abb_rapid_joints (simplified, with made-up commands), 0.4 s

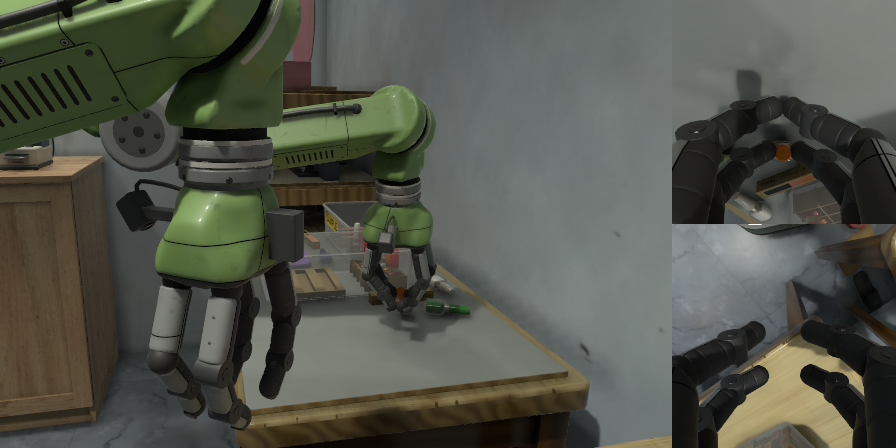R joints -24 -40 85 62 128 137 72, 389 -58 134, -1 0 -100, 17 99 0, 24, tips 18 -20 147, 18 20 147, -18 20 146, -18 -20 146. L joints 15 -20 64 55 29 -117 18, 467 342 61, 2 18 -98, -100 10 -1, 0, tips 18 6 146, 18 -8 146, -18 -13 147, -18 13 147. Torso joints 696. Base. Camera 533 -370 337, -21 95 -23, 97 22 1
T_ROB_R: MoveAbsJ [-24.2,-40.1,85.4,62.1,128.0,137.5,71.8], v10, fine, tool0;
T_ROB_R: g_MoveTo 23.9;
T_ROB_R: Set_thumb [18.4,-20.1,146.8];
T_ROB_R: Set_index [18.4,19.8,146.5];
T_ROB_R: Set_middle [-18.4,20.0,146.3];
T_ROB_R: Set_ring [-18.4,-20.0,146.3];
T_ROB_L: MoveAbsJ [14.5,-20.1,64.2,54.8,29.1,-116.5,17.8], v10, fine, tool0;
T_ROB_L: g_MoveTo 0.0;
T_ROB_L: Set_thumb [18.4,5.6,146.4];
T_ROB_L: Set_index [18.4,-8.5,146.4];
T_ROB_L: Set_middle [-18.4,-12.9,147.0];
T_ROB_L: Set_ring [-18.4,12.7,146.9];
Set_torso [696.3];
Set_base [0.0,0.0,0.0];

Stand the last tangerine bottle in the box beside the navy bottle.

T_ROB_R: g_MoveTo 24.3;
T_ROB_R: Set_thumb [18.4,-20.2,146.8];
T_ROB_R: Set_index [18.4,20.2,147.0];
T_ROB_R: Set_middle [-18.4,20.3,146.4];
T_ROB_R: Set_ring [-18.4,-20.3,146.4];
T_ROB_L: MoveAbsJ [12.8,-20.8,63.9,56.1,25.1,-115.8,18.7], v20, fine, tool0;
T_ROB_L: Set_thumb [18.4,4.2,146.6];
T_ROB_L: Set_index [18.4,-7.3,145.9];
T_ROB_L: Set_middle [-18.4,-9.3,145.9];
T_ROB_L: Set_ring [-18.4,9.1,145.8];
Set_base [0.1,0.0,0.0];
